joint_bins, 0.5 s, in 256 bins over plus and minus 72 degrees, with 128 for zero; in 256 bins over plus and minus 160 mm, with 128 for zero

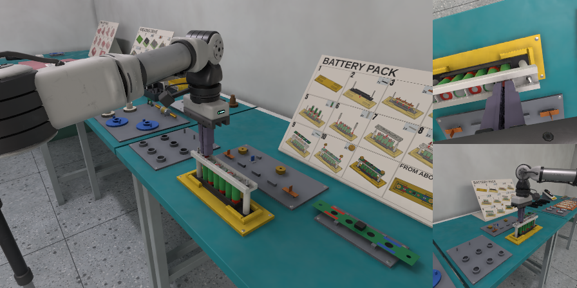R joints 71 96 -85 111 -83 92 -156, 685 -120 97, 0 0 -100, -29 96 0, 3. Torso joints 586. Base. Camera 506 -689 409, 30 84 -45, 94 -34 -1

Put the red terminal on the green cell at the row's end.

128 128 128 128 128 128 128 41 128 128 128 128
